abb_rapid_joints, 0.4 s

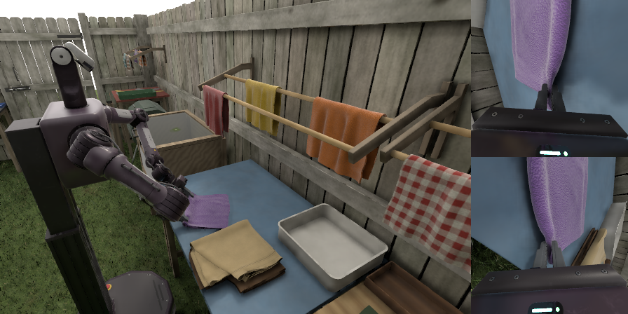R joints 50 35 -115 114 4 -97 38, 361 -126 28, 63 -34 -70, 62 -34 71, 9. L joints 69 38 -127 108 10 -45 0, 452 45 28, 62 -34 -71, -62 34 -71, 7. Torso joints 796. Base. Camera 137 -1054 811, 43 79 -44, 88 -48 -1
T_ROB_R: MoveAbsJ [49.7,35.2,-114.5,114.4,4.5,-97.3,37.6], vmax, fine, tool0;
T_ROB_R: g_MoveTo 9.3;
T_ROB_L: MoveAbsJ [69.1,38.2,-126.8,108.5,9.7,-44.8,-0.4], vmax, fine, tool0;
T_ROB_L: g_MoveTo 7.2;
Set_torso [795.7];
Set_base [0.0,0.0,0.0];

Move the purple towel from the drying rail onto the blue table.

T_ROB_R: MoveAbsJ [50.0,35.3,-114.7,114.5,4.4,-97.4,37.7], vmax, fine, tool0;
T_ROB_R: g_MoveTo 5.3;
T_ROB_L: MoveAbsJ [68.9,37.9,-126.6,108.4,9.6,-45.0,-0.2], vmax, fine, tool0;
T_ROB_L: g_MoveTo 4.9;
Set_base [0.0,0.1,0.0];
